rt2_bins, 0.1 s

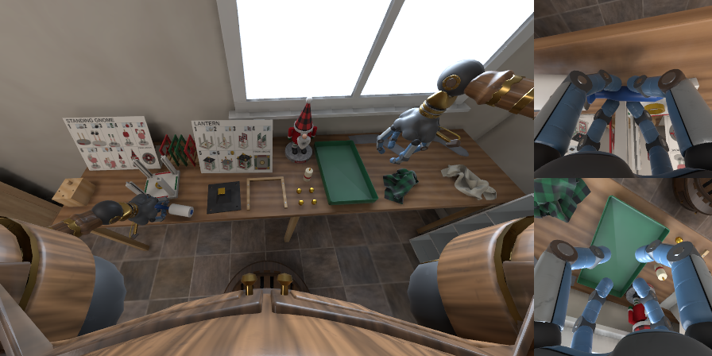R 565 -491 344, 1 0 -100, 25 97 0, 54, tips 0 -37 179, 37 1 179, 0 37 179, -37 0 179. L 461 523 51, 45 -5 -89, -54 78 -32, 26, tips 0 22 177, 19 3 177, -2 -24 177, -25 -4 177. Base. Head 0 57. Camera 105 1 869, 54 0 -84, 0 -100 0

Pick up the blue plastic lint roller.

0 128 128 128 128 128 128 184 128 128 128 128 128 128 128 128 128 128 128 128 126 128 141 128 128 128 241 128 127 127 127 127 127 128 129 127 129 129 127 128 128 128 128 128
